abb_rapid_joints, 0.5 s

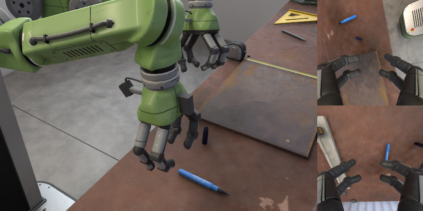R joints -22 41 44 23 134 123 69, 663 21 135, 16 0 -99, 0 100 0, 53, tips 18 -40 142, 18 29 131, -18 29 131, -18 -29 131. L joints 24 3 72 44 82 -146 29, 565 315 143, 23 -29 -93, -93 23 -30, 52, tips 18 39 142, 18 -29 132, -18 -29 132, -18 29 131. Torso joints 750. Camera 881 -346 555, -45 67 -59, 83 56 0
T_ROB_R: MoveAbsJ [-21.9,40.7,43.8,22.9,134.1,122.6,68.9], vmax, fine, tool0;
T_ROB_R: g_MoveTo 53.1;
T_ROB_R: Set_thumb [18.4,-40.0,142.3];
T_ROB_R: Set_index [18.4,29.1,131.3];
T_ROB_R: Set_middle [-18.4,29.1,131.3];
T_ROB_R: Set_ring [-18.4,-29.2,131.3];
T_ROB_L: MoveAbsJ [24.0,3.1,72.3,44.0,81.6,-146.4,28.9], vmax, fine, tool0;
T_ROB_L: g_MoveTo 52.3;
T_ROB_L: Set_thumb [18.4,39.5,142.1];
T_ROB_L: Set_index [18.4,-28.9,131.5];
T_ROB_L: Set_middle [-18.4,-28.9,131.5];
T_ROB_L: Set_ring [-18.4,29.0,131.4];
Set_torso [750.0];

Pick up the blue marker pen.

T_ROB_R: MoveAbsJ [-25.6,39.4,37.8,27.9,137.1,113.4,77.6], vmax, fine, tool0;
T_ROB_R: g_MoveTo 34.6;
T_ROB_R: Set_thumb [18.4,-28.0,133.2];
T_ROB_R: Set_index [18.4,21.1,129.0];
T_ROB_R: Set_middle [-18.4,21.1,129.0];
T_ROB_R: Set_ring [-18.4,-21.1,129.0];
T_ROB_L: MoveAbsJ [24.1,6.9,51.4,61.1,85.2,-136.8,-28.8], vmax, fine, tool0;
T_ROB_L: g_MoveTo 36.1;
T_ROB_L: Set_thumb [18.4,28.3,133.5];
T_ROB_L: Set_index [18.4,-22.0,129.0];
T_ROB_L: Set_middle [-18.4,-22.0,129.0];
T_ROB_L: Set_ring [-18.4,20.8,128.8];
